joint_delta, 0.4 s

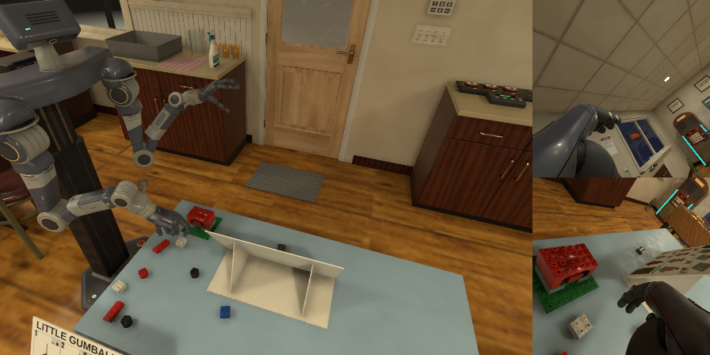R joints -11 1 -4 110 7 -74 -10, 427 -82 107, 0 1 -100, 91 42 0, 74, tips 15 2 124, 24 91 125, 6 92 125, -10 40 66, -21 39 60. L joints 24 6 17 130 43 -39 -31, 467 390 448, 90 24 -37, -36 -9 -93, 96, tips 15 12 123, 21 -106 124, 4 -106 125, -13 -107 122, -28 -104 102. Torso joints 590. Base. Camera 982 -681 955, -25 75 -61, 94 33 3

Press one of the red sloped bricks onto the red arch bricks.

R518425506543332523755501t500500500i500500500m500500500r500500500l501500500 L500500500500499500500500 B500500500
